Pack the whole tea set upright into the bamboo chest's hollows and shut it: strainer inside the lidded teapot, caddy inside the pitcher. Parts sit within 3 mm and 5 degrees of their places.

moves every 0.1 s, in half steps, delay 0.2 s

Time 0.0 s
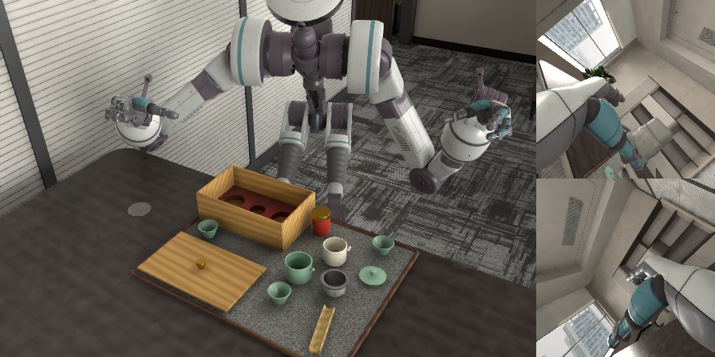C534 R418652557571486431433460438119t521486652i530630654m506630655e379742697 L616666557415500447448522582119t521513652i530370654m506370654e632774664

hold
Li499500500m500502500
Li497500500m500524498
Li494500500m500554482
Li493500499m502566454
Lm503547449
Lm502520464
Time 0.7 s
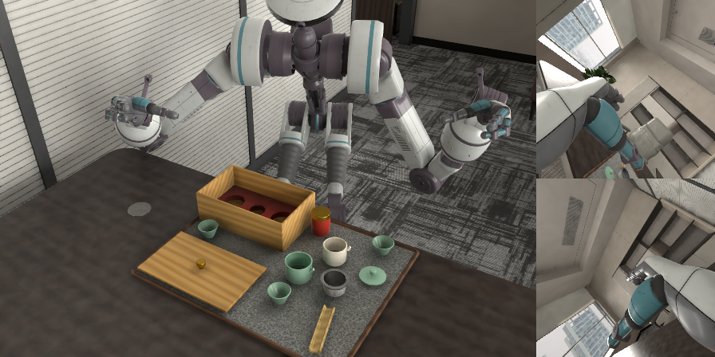C534 R418652557571486431433460438119t521486652i530630654m506630655e379742697 L616666557415500447448522583102t521514652i525371653m506413644e632774664

hold
Lm500502492
Li499501500m500500494
L493502486503498497500t500497501i499504501
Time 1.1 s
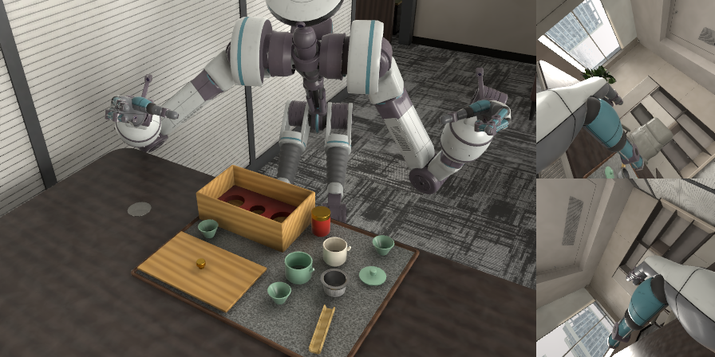C534 R418652557571486431433460438119t521486652i530630654m506630655e379742697 L616666557415500447448522583083t521514652i522374654m508446598e632774664

L481506466509496495500t500493501i500507500
L466510445515492491500t500490501i500507499
L454514427521490487500t500489500i500508499e535470447
L447516418523488486500t500490500i500508499e537462431
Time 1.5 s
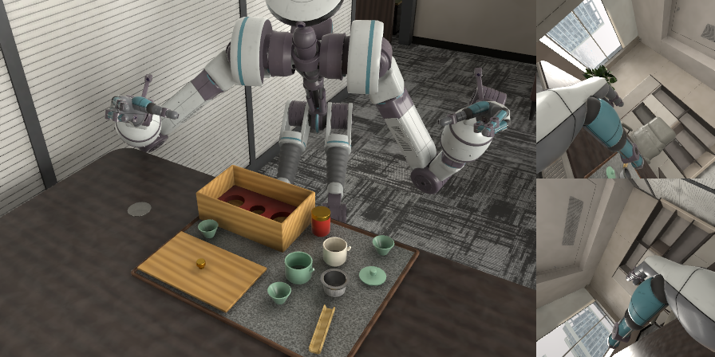C534 R419652557571486431433460438119t521486652i530630654m506630655e379742697 L613668552417504445447519582074t522508653i521383656m508446593e636772660

L443518414524486484500t500490500i500509500e537456420
L438518414525486482500t500490500i500510500e537450411
L435516415525486482500t500489500i500510500
L435516417525486482500t500489500i500511500
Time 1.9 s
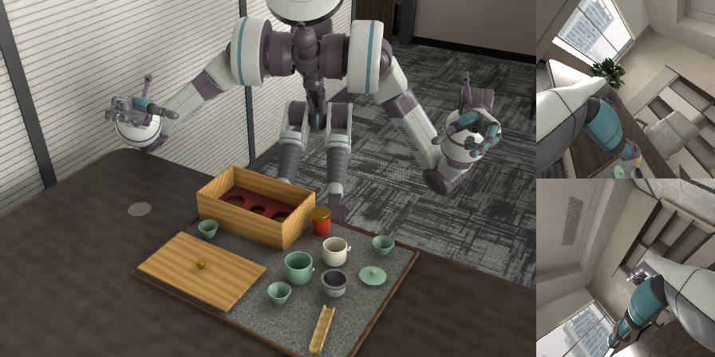C534 R419652557571486431433460438119t521486652i530630654m506630655e379743697 L602672534423523440441512580055t522495653i521393654m508446593e643763643

L433518416526486485500t500489500i501511500
L430518417526486485500t500490500i501511500
L428518418525486482500t500490500i500505500
L427518420525486482500t500496500i500501500
